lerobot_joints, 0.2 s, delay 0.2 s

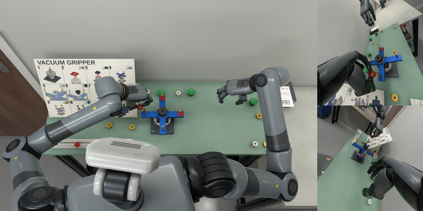R joints -21 52 40 120 96 -98 -52, 359 -454 212, 0 -1 -100, 50 87 0, 46, tips 17 15 123, 26 78 125, 6 78 125, -13 40 66. L joints 49 34 -56 121 58 -70 9, 441 -95 191, -1 0 -100, -25 97 1, 7, tips 17 -29 107, 25 -61 109, 6 -44 63, -14 -42 56. Torso joints 749. Camera -39 -46 1141, 43 -12 -89, -25 -97 0
{"right_j1.pos": -21.0, "right_j2.pos": 51.6, "right_j3.pos": 40.0, "right_j4.pos": 120.3, "right_j5.pos": 96.4, "right_j6.pos": -97.6, "right_j7.pos": -52.0, "right_grip.pos": 48, "right_thumb_x.pos": 16.6, "right_thumb_y.pos": 15.5, "right_thumb_z.pos": 123.3, "right_index_x.pos": 26.4, "right_index_y.pos": 78.1, "right_index_z.pos": 125.0, "right_middle_x.pos": 5.6, "right_middle_y.pos": 78.4, "right_middle_z.pos": 124.5, "right_ring_x.pos": -13.1, "right_ring_y.pos": 40.3, "right_ring_z.pos": 66.4, "left_j1.pos": 48.7, "left_j2.pos": 33.8, "left_j3.pos": -56.2, "left_j4.pos": 120.6, "left_j5.pos": 58.1, "left_j6.pos": -69.6, "left_j7.pos": 8.8, "left_grip.pos": 7, "left_thumb_x.pos": 16.7, "left_thumb_y.pos": -28.8, "left_thumb_z.pos": 107.4, "left_index_x.pos": 25.2, "left_index_y.pos": -60.6, "left_index_z.pos": 109.3, "left_middle_x.pos": 5.6, "left_middle_y.pos": -43.9, "left_middle_z.pos": 63.5, "left_ring_x.pos": -13.5, "left_ring_y.pos": -42.3, "left_ring_z.pos": 56.2, "t1.pos": 749.0}

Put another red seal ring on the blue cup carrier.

{"right_j1.pos": -21.0, "right_j2.pos": 51.5, "right_j3.pos": 40.0, "right_j4.pos": 120.2, "right_j5.pos": 96.5, "right_j6.pos": -97.6, "right_j7.pos": -52.1, "right_grip.pos": 48, "right_thumb_x.pos": 16.7, "right_thumb_y.pos": 14.9, "right_thumb_z.pos": 123.3, "right_index_x.pos": 26.6, "right_index_y.pos": 78.1, "right_index_z.pos": 125.0, "right_middle_x.pos": 5.6, "right_middle_y.pos": 78.4, "right_middle_z.pos": 124.6, "right_ring_x.pos": -13.1, "right_ring_y.pos": 40.3, "right_ring_z.pos": 66.4, "left_j1.pos": 48.4, "left_j2.pos": 31.1, "left_j3.pos": -58.8, "left_j4.pos": 117.8, "left_j5.pos": 54.4, "left_j6.pos": -67.8, "left_j7.pos": 9.9, "left_grip.pos": 0, "left_thumb_x.pos": 18.7, "left_thumb_y.pos": -30.8, "left_thumb_z.pos": 106.4, "left_index_x.pos": 24.2, "left_index_y.pos": -54.5, "left_index_z.pos": 106.3, "left_middle_x.pos": 5.6, "left_middle_y.pos": -44.9, "left_middle_z.pos": 63.5, "left_ring_x.pos": -13.5, "left_ring_y.pos": -43.3, "left_ring_z.pos": 56.2, "t1.pos": 749.0}
